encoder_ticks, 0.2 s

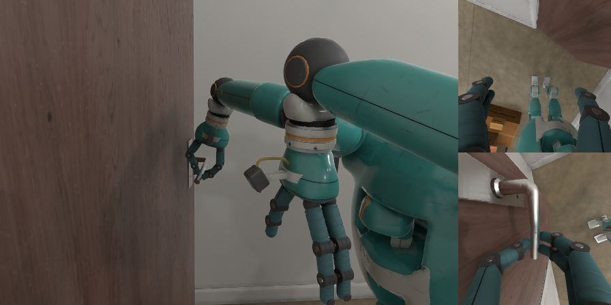R joints 142 -9 106 127 80 75 -61, 406 -405 1012, 19 -24 -95, -85 44 -28, 9, tips 0 -13 144, 12 14 146, -12 12 146. L joints 123 62 -65 105 -67 103 -15, 440 122 1078, 0 0 -100, 0 -100 0, 126, tips 0 75 145, 12 -74 147, -12 -74 147. Torso joints 415. Camera 679 453 1330, -37 -89 -28, -93 38 2
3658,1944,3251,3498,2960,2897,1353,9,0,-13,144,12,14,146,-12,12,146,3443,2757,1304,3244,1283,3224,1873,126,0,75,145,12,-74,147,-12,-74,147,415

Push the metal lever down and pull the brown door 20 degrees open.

3710,1954,3252,3562,2951,2928,1335,0,0,12,131,12,-5,137,-12,-8,136,3441,2756,1303,3244,1282,3222,1873,126,0,75,145,12,-74,147,-12,-74,147,416
